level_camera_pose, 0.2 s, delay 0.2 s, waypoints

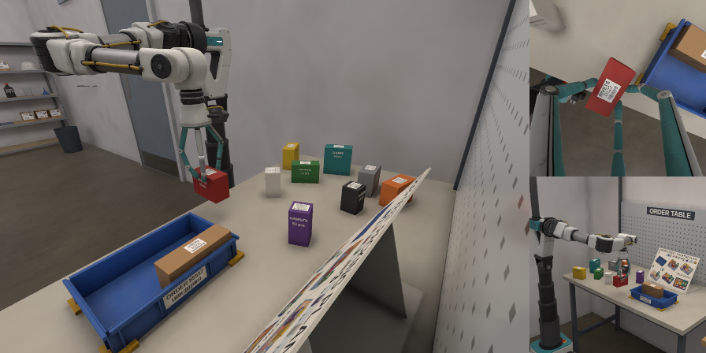R -188 281 659, 0 100 1, -68 0 -73, 48, tips 0 -49 200, 18 12 202, -17 11 201. Base. Camera 432, -2 41 91, 100 4 0
R453570415500600501432500427048t500500500i500500500m500500500 B500500500

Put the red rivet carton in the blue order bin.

R440567394500600501403500475033t500518498i495492498m510481494
